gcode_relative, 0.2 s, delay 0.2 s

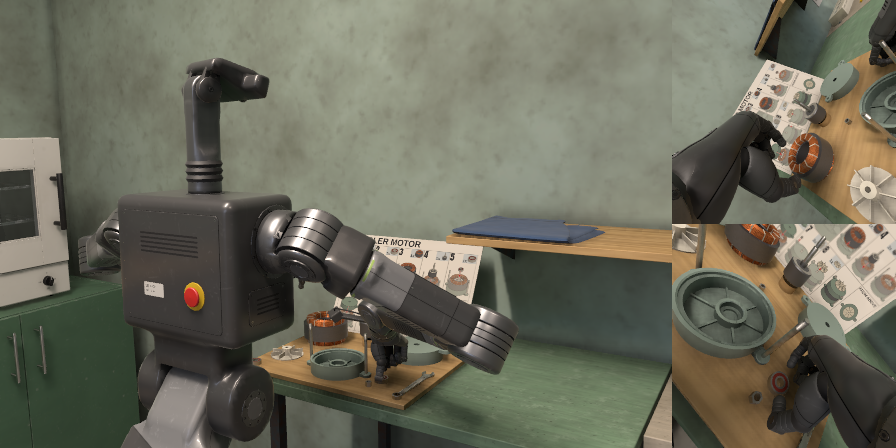R 398 -127 25, 0 0 -100, 94 34 0, 26, tips 16 18 106, 16 76 108, 6 44 74, -10 40 66, -21 39 60. L 456 183 181, 42 -4 -91, -67 66 -34, 29, tips 15 -16 124, 15 -77 125, 6 -44 74, -10 -40 66, -21 -39 60. Base. Camera -832 -853 595, 82 56 -15, 56 -83 -2

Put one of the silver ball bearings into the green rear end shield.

T1 G91 G1 X-0.3 Y0.0 Z-0.6 A0.0 B0.0 C0.0 S26.5
T2 G91 G1 X0.0 Y0.0 Z0.0 A0.0 B0.0 C0.0 S29.6
